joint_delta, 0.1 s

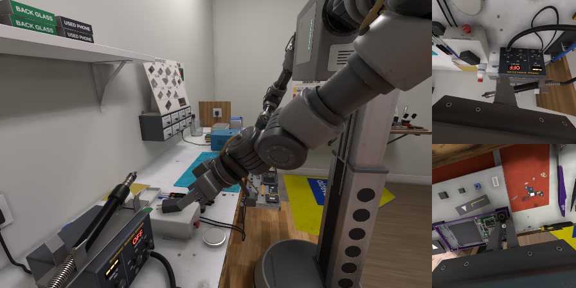R joints 20 38 -83 100 -45 -55 -52, 214 -229 35, 0 0 -100, -7 -100 0, 10. L joints 34 76 -86 110 13 -30 69, 474 462 259, 75 -6 -66, 19 97 13, 0. Torso joints 915. Base. Camera 329 843 528, 16 -94 -30, -99 -16 -3

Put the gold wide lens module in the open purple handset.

R500500500500499500500515 L500500500500500500500501 B500500500
